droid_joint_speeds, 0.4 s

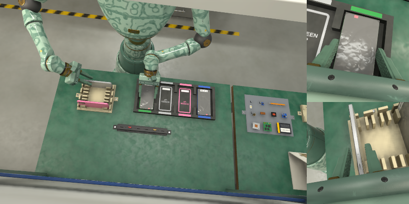R joints 35 53 -58 92 -94 66 -98, 396 -201 83, -3 71 -71, 100 4 0, 28. L joints 19 28 -65 105 9 -84 -82, 412 116 28, 68 2 -73, 3 -100 1, 74. Torso joints 419. Base. Camera 862 115 1131, -35 3 -94, -12 99 8

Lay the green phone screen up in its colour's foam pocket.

[-0.02, -0.04, -0.01, -0.08, 0.01, -0.01, -0.06, 0.74, 0.01, -0.01, -0.01, -0.04, -0.02, 0.04, 0.01, 0.42, 0.000, 0.000, 0.000, 0.000]
